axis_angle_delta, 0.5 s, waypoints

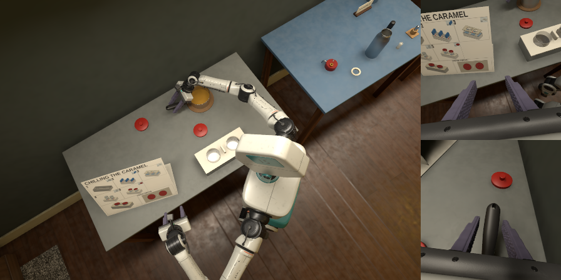R 711 -277 80, 45 49 -74, 74 -68 -1, 52. L 414 294 282, 39 -42 -82, -74 -68 0, 66. Base. Camera 115 301 1630, 19 -28 -94, -93 -35 -8

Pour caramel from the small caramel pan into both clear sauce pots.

right position: -4.2 1.1 6.8; rotation: 0.66 -0.74 -0.13 0.7; gripper: 6.1
left position: -1.6 -0.4 0.7; rotation: -0.59 -0.55 -0.59 2.1
base: 0.0 0.0 0.0
